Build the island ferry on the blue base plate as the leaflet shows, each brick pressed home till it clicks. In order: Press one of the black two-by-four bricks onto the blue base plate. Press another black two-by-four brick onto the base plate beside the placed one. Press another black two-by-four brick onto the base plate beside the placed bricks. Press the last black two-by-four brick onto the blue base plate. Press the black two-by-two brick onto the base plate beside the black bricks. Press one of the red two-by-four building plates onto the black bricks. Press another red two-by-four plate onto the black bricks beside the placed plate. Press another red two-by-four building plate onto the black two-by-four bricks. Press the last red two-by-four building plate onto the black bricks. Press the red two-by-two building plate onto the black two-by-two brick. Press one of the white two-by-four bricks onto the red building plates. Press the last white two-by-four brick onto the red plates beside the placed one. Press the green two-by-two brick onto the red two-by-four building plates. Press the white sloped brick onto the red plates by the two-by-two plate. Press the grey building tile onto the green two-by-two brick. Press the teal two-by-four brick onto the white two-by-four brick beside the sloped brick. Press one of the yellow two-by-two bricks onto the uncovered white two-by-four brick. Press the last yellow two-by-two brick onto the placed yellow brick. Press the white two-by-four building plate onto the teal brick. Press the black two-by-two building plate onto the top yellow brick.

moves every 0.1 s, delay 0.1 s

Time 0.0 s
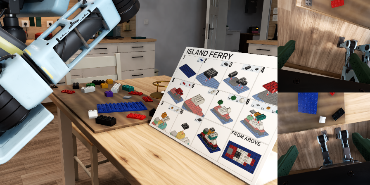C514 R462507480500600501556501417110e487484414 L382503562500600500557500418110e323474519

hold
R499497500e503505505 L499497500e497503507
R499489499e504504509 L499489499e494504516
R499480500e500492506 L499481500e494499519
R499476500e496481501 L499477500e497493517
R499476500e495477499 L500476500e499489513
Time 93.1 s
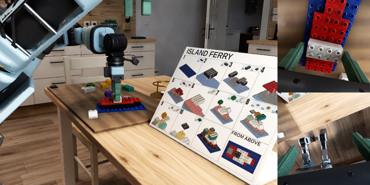C514 R500494415500600501536500407110e492475347 L477571507499600500524500403076e422510561

L492478514500506500500
L483479528500512500500
L474486544499518500500
L467496555500522500500e441506523
L464502559500524500500e437510520
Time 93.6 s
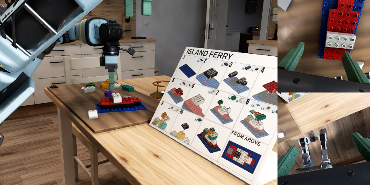C514 R500494415500600501536501407110e492476347 L469562521500600500503500400076e403510569

L464504559500525500500e438514514
L465505559500525500500e440514508
L464508560501525501500e443514504
L465508560501525500500
L465509559500525500500
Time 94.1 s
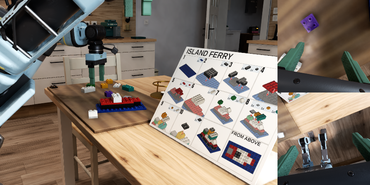C514 R500494415500600501536501407110e492476347 L449564553500600500458500409076e371518572

L470510551500522500500
L476512541501519500500
L485515526501513500500
L493515513501508500500
L498510505501504500500
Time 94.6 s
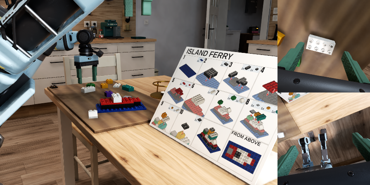C514 R500494415500600501536500407110e492476347 L435571574500600500431500428076e358521570

hold
hold
hold
L502505499
L504510499
L503514500
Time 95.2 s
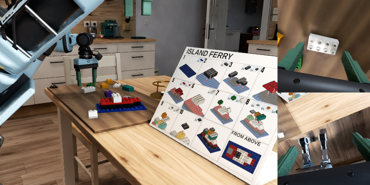C514 R500494415500600501536500407110e492476347 L435574574500600500429500429076e358522570

L501515501
L500510500
hold
L500500500
hold
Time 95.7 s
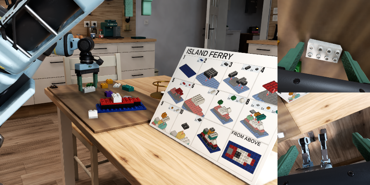C514 R500494415500600501536500407110e492476347 L436579574500600500429500429076e358522570

L500500500500500500475
hold
hold
hold
L501499499
L506493492500498500500
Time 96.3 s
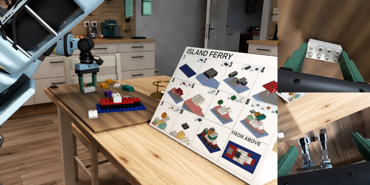C514 R500494415500600501536500407110e492476347 L436579574500600500429500429062e358522570

L513486483500496500500
L522484470500491501500
L530484459499486501500
L535485453499481500500e543488505
Re501501501 L537485450500478500500e548485502
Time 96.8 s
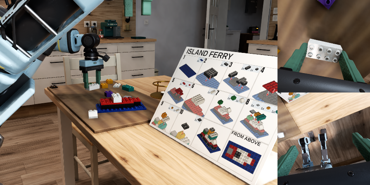C514 R500494415500600501536500407110e492476347 L447572560499600500442500419062e373519573

L537485450500477500500e552485499
L536487450500477500500e553488495
L537486450499476500500e554486490
L537487449499476500500e556484485
L537488449500476500500
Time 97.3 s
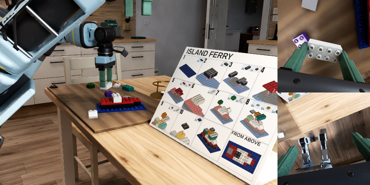C514 R500494415500600501536500407110e493476347 L468564534499600500482500402062e403511569

L536490451500477499500
L532494456500479499500
L527497464499483500500
L517504477499488500500
L509510488500492499500e512500492
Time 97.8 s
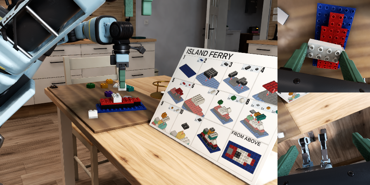C514 R500494415500600501536500407110e493476347 L485561511499600500518500402062e425507559

L503508496e504499497
L501503499
hold
hold
L500506501
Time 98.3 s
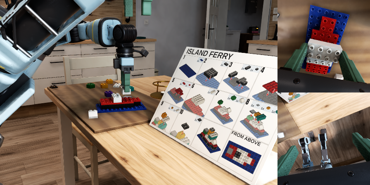C514 R500494415500600501536500407110e493476347 L487563509500600500523500403062e426507558

L499513501500499501500
L498514500
L498511499
L498508499
L499506500
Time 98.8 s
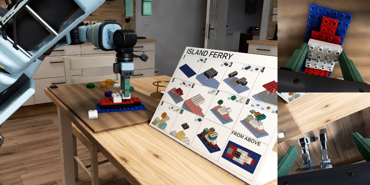C514 R500494415500600501536500407110e493476347 L486569509499600500524500403062e426510559

L500503501
hold
L500501500
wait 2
L498501500
L497502500
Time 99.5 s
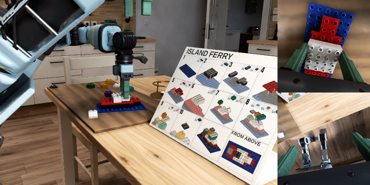C514 R500494415500600501536500407110e493476347 L485570509499600500524500403062e426510559

L498506500
L498510501
L498515501
L498519501500500501500
L497517501
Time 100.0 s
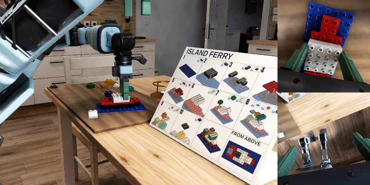C514 R500494414501600501536500407110e493476347 L485571509501600500524500403062e426511559

hold
hold
L498510501
L498504500500500502514
L498503500
hold
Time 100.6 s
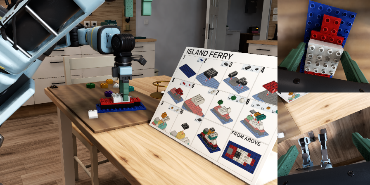C514 R500494415500600501536500407110e493476347 L485572509500600500524500403076e426512560

L500498500
L500496500e499494500
L499485502500499500500
L497474506500498500470
L488471523500495500500
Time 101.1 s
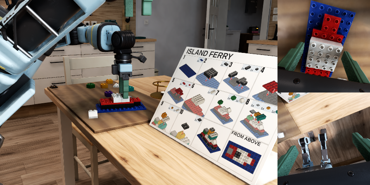C514 R500494415500600501536500407110e493476347 L484566510500600500526500403074e424508560

L478475541500492500500
L470486555500490500500e450499524
L468496559500489500500e446504522
L467502561500488501500e445510519
L467505561500488501500e447512514
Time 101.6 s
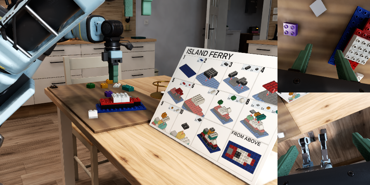C514 R500494415500600501536500407110e493476347 L469560538500600500543500410046e398510570

L468506560500488500500
L467507561500488500500
L467508561501488500500
L467509561501488501500
L468510560500488501500
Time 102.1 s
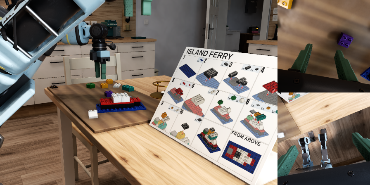C514 R500494415500600501536500407110e493476347 L450563570500600500562500421046e373517572

L469511559500488500500
L472512551501490500500
L478513541501491500500
L486515526501494500500
L493515514501496500500
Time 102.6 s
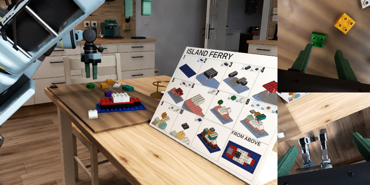C514 R500494415500600501536500407110e493476347 L436570594500600499575500434046e362521571

L498510505
hold
hold
hold
L500505499
L499510499
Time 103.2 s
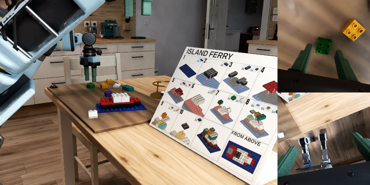C514 R500494415500600501536500407110e493476347 L436573595500600500576500435046e362521571

L499514499
L500515500
L500510500
hold
hold
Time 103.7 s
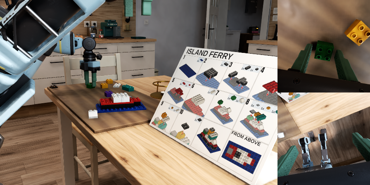C514 R500494415500600501536500407110e493476347 L435579595500600500576500435046e362522571

hold
hold
L500500500500500500473
hold
hold
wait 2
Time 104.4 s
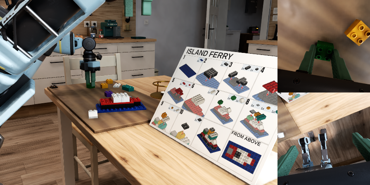C514 R500494415500600501536500407110e493476347 L435579595500600500576500435030e362522571

hold
L502496495
L505490485500501500500
L509487471500504500500
L513487457500506500500
L516488448499509500500
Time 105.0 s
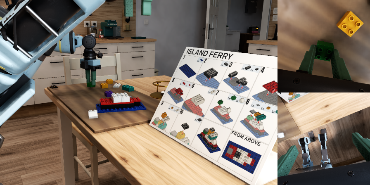C514 R500494415500600501536500407110e493476347 L438575586500600501573500432030e362521571

Re500500500 L518490443499511500500e516492503
L519490441500512500500
L519489441500512500500
L518491441499512501500
L518491440499512500500
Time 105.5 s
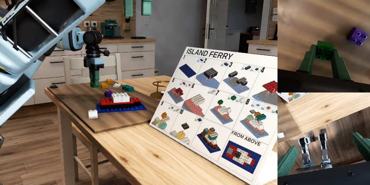C514 R500494415500600501536500407110e493476347 L449569556500600501558501418030e375517573

L518492441499512500500e540487498
L518492440499512500500e545483495
L519492440500512500500
L519493440500512500500
L518495445499511500500
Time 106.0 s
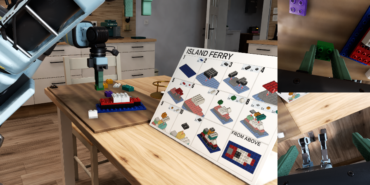C514 R500494415500600501536500407110e493476347 L459565524500600501538501408030e401509570

L515499453499510500500e542490484
L511504466499508499500
L506509479500505499500
L503509491500503500500
hold
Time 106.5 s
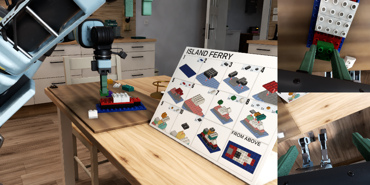C514 R500494415500600501536500407110e493476347 L466566505500600500524500403030e416508564

hold
L500500500
hold
L500502500
L500505500
L500507500
